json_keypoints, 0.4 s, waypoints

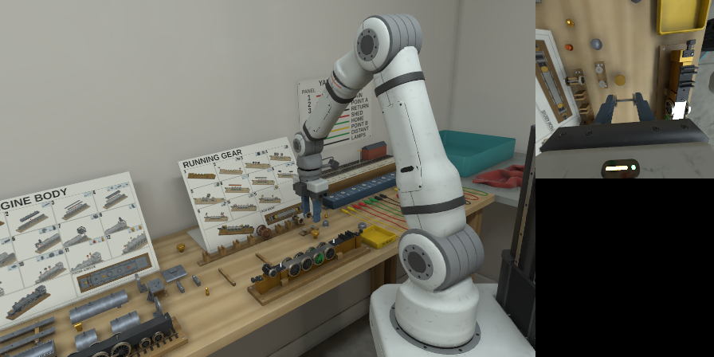R 295 -357 948, 0 0 -100, -63 78 0, 37. Base. Camera 289 590 1403, 13 -94 -33, -99 -11 -9
{"arm": {"points": [295.1, -357.0, 1068.1, 313.0, -379.4, 948.1, 277.2, -334.6, 948.1]}, "base": [0.0, 0.0, 0.000]}

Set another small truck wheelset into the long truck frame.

{"arm": {"points": [231.2, -292.1, 1068.5, 245.6, -310.1, 948.3, 215.9, -273.1, 948.6]}}
